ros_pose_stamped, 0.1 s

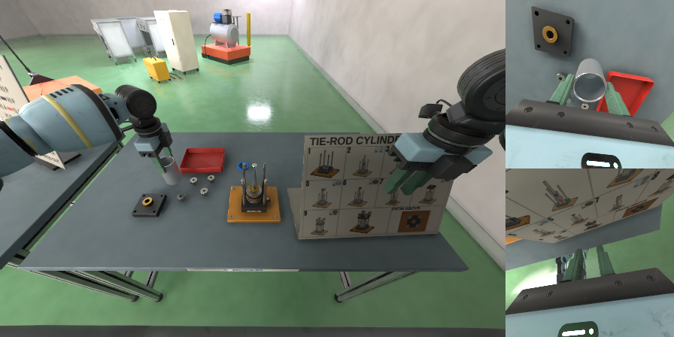R 417 -309 220, 0 1 -100, -7 -100 -1, 26. L 606 296 113, -1 0 -100, 100 0 -1, 56. Base. Head 0 45. Camera 192 1 502, 71 0 -71, 0 -100 0
right_pose: {position: {x: 0.4169, y: -0.3090, z: 0.2200}, orientation: {x: -0.999, y: 0.033, z: -0.002, w: 0.004}}
right_gripper: {position: 0.0256}
left_pose: {position: {x: 0.6057, y: 0.2956, z: 0.1128}, orientation: {x: -0.708, y: -0.706, z: 0.001, w: 0.003}}
left_gripper: {position: 0.0563}
base: {forward: 0.0000, left: 0.0000, turn_left: 0.000}
head: {pan: 0.005, tilt: 0.786}

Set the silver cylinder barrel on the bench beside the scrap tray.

right_pose: {position: {x: 0.4167, y: -0.3097, z: 0.2197}, orientation: {x: -0.999, y: 0.033, z: -0.001, w: 0.004}}
left_pose: {position: {x: 0.6066, y: 0.3000, z: 0.0908}, orientation: {x: -0.706, y: -0.708, z: -0.002, w: 0.005}}
left_gripper: {position: 0.0483}
base: {forward: 0.0001, left: -0.0001, turn_left: 0.000}
